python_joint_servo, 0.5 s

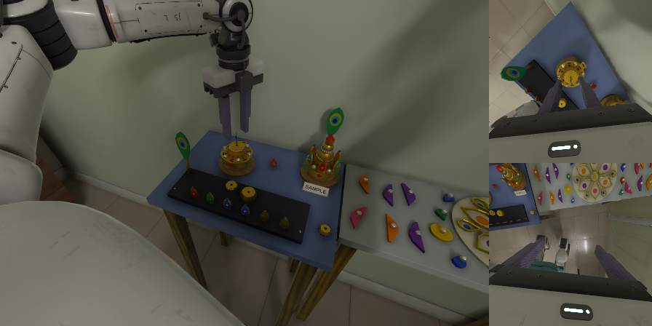R joints 155 25 -126 80 -35 102 -138, 404 -174 362, 0 0 -100, 0 -100 0, 128. L joints 117 56 -114 87 -75 89 -75, 496 366 110, 1 0 -100, 97 -23 1, 44. Torso joints 215. Base. Head 38 43. Camera 135 52 437, 58 46 -68, 62 -78 0
right.servo_j([2.712, 0.442, -2.196, 1.404, -0.616, 1.779, -2.413])
right.gripper.move(0.128)
left.servo_j([2.050, 0.981, -1.998, 1.526, -1.316, 1.559, -1.312])
left.gripper.move(0.044)
torso.move(0.215)
base.move(0.000, 0.000, 0.000)
head.move(0.671, 0.746)

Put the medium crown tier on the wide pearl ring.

right.servo_j([2.712, 0.443, -2.196, 1.405, -0.616, 1.779, -2.412])
left.servo_j([2.078, 0.995, -2.051, 1.838, -1.327, 1.458, -0.706])
left.gripper.move(0.047)
